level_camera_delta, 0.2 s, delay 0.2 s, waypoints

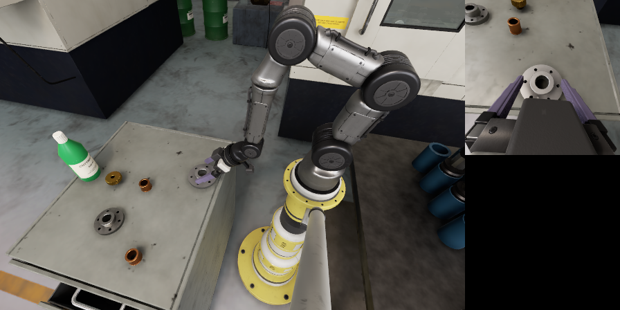R -101 606 456, -66 73 19, 27 0 96, 80. Camera 1404, 0 75 66, 100 0 0

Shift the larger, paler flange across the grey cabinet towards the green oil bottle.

R494511501500501500500
